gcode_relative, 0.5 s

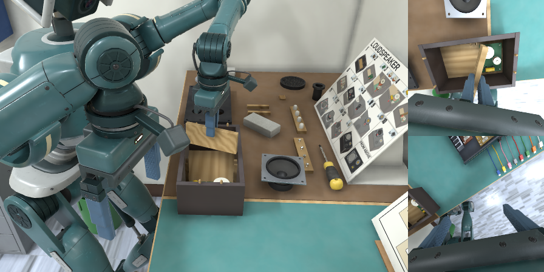R 382 -313 309, 0 0 -100, 0 -100 0, 110. L 353 74 175, 0 0 -100, 1 -100 0, 9. Base. Camera 606 -600 656, -31 76 -57, 93 38 0

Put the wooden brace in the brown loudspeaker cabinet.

T2 G91 G1 X1.3 Y-1.0 Z-30.6 A0.0 B-0.2 C6.2 S0.0
